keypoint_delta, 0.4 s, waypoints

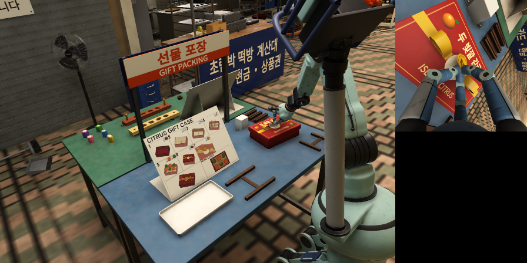R 359 775 1325, -30 80 51, 54 -30 79, 0, tips 0 -8 146, 6 4 146, -7 1 147. Base. Camera 877, -5 52 85, 100 9 0

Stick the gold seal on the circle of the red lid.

R494494510516518475516520476t500510495i488492492m515494490 B500500500
